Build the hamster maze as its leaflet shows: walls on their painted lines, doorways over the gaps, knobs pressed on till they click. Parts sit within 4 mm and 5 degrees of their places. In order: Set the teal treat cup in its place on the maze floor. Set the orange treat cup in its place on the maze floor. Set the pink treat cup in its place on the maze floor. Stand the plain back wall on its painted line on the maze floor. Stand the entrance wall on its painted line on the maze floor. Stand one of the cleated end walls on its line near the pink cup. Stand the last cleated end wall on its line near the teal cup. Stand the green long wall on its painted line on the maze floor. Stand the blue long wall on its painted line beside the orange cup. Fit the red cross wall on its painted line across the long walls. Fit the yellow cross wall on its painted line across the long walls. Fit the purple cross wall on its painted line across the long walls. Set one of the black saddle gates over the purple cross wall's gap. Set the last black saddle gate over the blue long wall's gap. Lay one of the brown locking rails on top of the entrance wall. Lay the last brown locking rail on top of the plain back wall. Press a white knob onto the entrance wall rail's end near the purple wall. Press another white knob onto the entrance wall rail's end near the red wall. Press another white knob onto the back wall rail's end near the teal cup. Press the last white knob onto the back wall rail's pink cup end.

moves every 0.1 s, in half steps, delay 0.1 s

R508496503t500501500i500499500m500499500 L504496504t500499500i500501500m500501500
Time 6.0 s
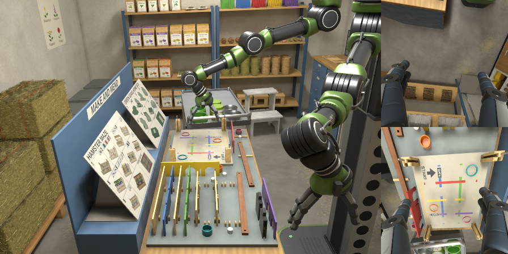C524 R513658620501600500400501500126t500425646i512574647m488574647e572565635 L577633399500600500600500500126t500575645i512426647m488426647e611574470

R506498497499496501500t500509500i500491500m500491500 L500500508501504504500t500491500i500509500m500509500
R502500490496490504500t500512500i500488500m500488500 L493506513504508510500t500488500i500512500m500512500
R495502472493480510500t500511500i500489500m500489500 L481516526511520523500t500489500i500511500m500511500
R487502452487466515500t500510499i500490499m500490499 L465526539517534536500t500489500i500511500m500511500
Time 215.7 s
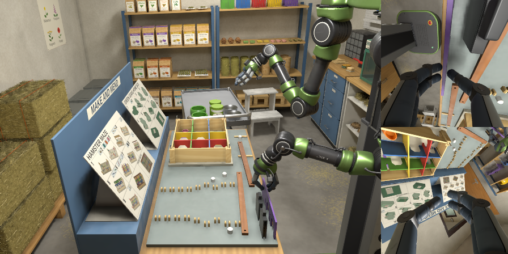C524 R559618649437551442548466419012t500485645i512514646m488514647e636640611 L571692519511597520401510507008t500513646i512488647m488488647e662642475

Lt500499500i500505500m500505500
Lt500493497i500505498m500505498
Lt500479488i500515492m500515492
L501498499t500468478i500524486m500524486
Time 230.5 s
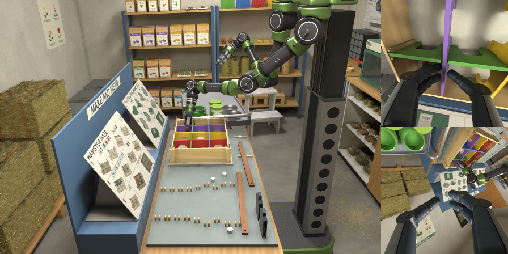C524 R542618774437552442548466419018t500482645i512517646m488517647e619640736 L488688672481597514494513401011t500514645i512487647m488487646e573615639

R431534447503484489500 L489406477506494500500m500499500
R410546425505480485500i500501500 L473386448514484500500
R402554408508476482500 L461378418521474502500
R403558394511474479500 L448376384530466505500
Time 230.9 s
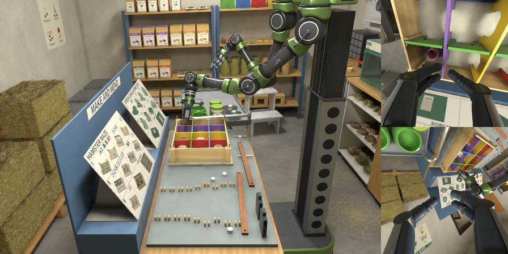C524 R531624766446556437552464423024t500479645i512520646m488520647e614640735 L486673669480597516497516401012t500515645i512486647m488486647e574617636

R410558384513472482500 L443374361535462508500
R420556377515472483500 L442374346539460512500
R429554372516472485500 L445370340539462518500
R437554367517472484500 L450368336537464525500
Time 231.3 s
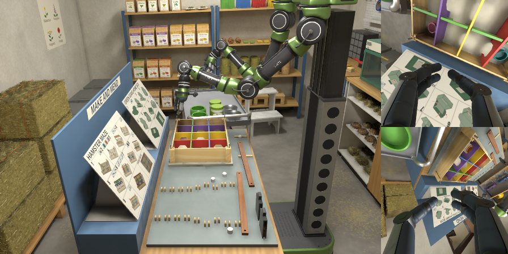C524 R513637744467568434562463431025t500479645i512520647m488521647e605638730 L474649643469589532520539410012t500515645i512486647m488486647e569618619

R446554361519472485500 L453364333536466529500
R456552357520472486500 L461362330534468534500
R465550355521472491500 L473360328533468538500
R476550352523470492500 L491358327531470539500
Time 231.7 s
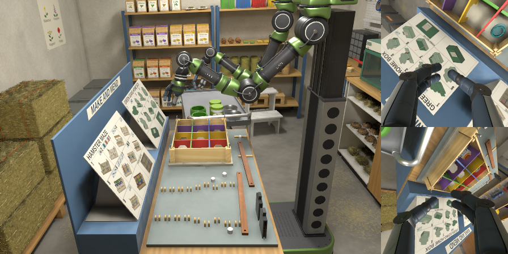C524 R505646722483576438569464437025t500479645i512520647m488521647e600637725 L466627618449576541528559424012t500515645i512486647m488486647e566617607

R486550351523468492500 L508360328529470539500
R496546350524468494500 L529374330527470538500
R503544349524468494500 L549396336526472533500
R513544348526468495500 L574440345525474526500
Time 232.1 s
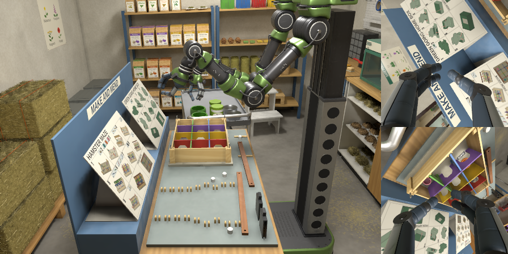C524 R502655696498585448578469447025t500479645i512520647m488521647e596636716 L466603587426553540524577441012t500515645i512486647m488486647e567616590

R523544349526466498500 L598478356525476521500
R533540351525466501500 L618510369525478515500
R543538353527464502500 L631522379522478515500
R552536354527464505500 L638524392516480517500
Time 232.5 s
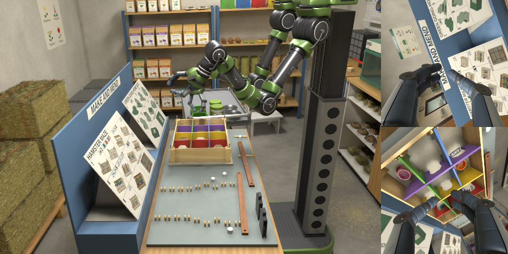C524 R505663669510592463588475459025t500479645i512520647m488521647e594635706 L481596560413536535520588458012t500515645i512486647m488486647e579622577

R559534356527464505500 L640518401513480523500
R566530360527462508500 L643510412509482530500
R572528366525462509500 L644506425505482534500
R576526379522464509500 L640502442499482534500
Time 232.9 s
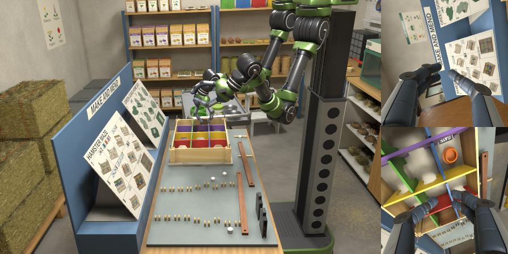C524 R515670644513598482596483476025t500479645i512520647m488521647e596634694 L506599541406521526512594468012t500515645i512486647m488486647e600632575

R572520396520468509500 L629500459496484531500
R556512425514476509500 L600498477497488523500
R540508452508484506500 L568500491497492514500
R520504478 L534498498498496507500
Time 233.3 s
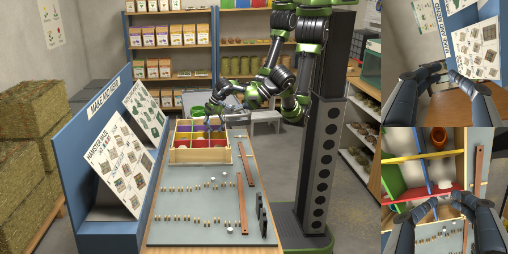C524 R528674624509600498599491495025t500479645i512520647m488521647e600632685 L529599532401503517498595468012t500515645i512486647m488486647e617639583

hold
L503498503
R501498501500500500500
hold
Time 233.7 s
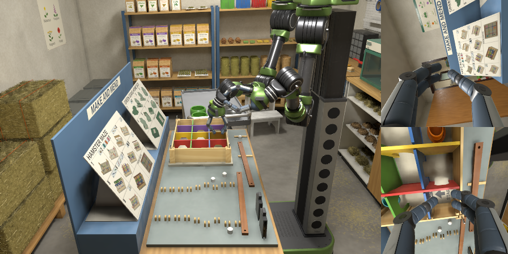C524 R530674621508600500600492498025t500479645i512520647m488521647e601632684 L532599532401500515495594467012t500515645i512486647m488486647e620640585

hold
hold
L503498506
R503500506
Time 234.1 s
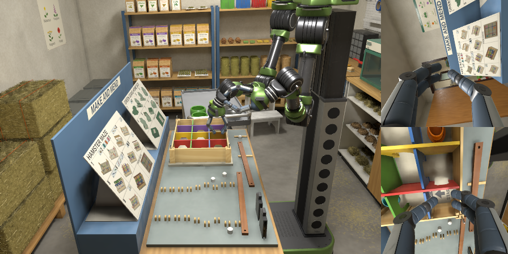C524 R530674621508600500600492498025t500479645i512520647m488521647e601632684 L533599532401500515495594467012t500515645i512486647m488486647e620640585

L503498506
hold
hold
hold
